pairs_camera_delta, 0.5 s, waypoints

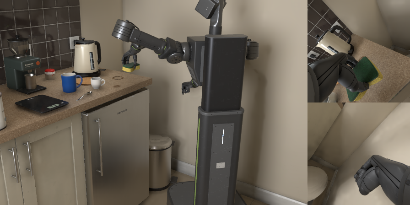R 210 -65 2461, -22 80 56, -59 -57 57, 0, tips 18 37 68, 14 40 105, 5 36 63, -8 34 56, -19 32 50. L -138 -220 2106, -2 94 33, 74 24 -63, 45, tips 14 -9 105, 17 -67 105, 3 -67 105, -11 -64 103, -23 -64 91. Camera 1512, 1 -94 -34

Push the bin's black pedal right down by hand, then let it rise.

R: position x=+0 y=+0 z=+0 thumb thumb_x=+0 thumb_y=+0 thumb_z=+0 index index_x=-1 index_y=+0 index_z=+0 middle middle_x=+0 middle_y=+0 middle_z=+0 ring ring_x=+0 ring_y=+0 ring_z=+1 little little_x=+0 little_y=+0 little_z=+0 | L: position x=+30 y=-22 z=+15 rotation rx=+0.4 ry=+6.1 rz=+1.7 grip=-13 thumb thumb_x=-1 thumb_y=-5 thumb_z=+0 index index_x=+0 index_y=+1 index_z=+0 middle middle_x=+0 middle_y=+1 middle_z=+0 ring ring_x=+0 ring_y=+2 ring_z=+0 little little_x=+0 little_y=+1 little_z=+0
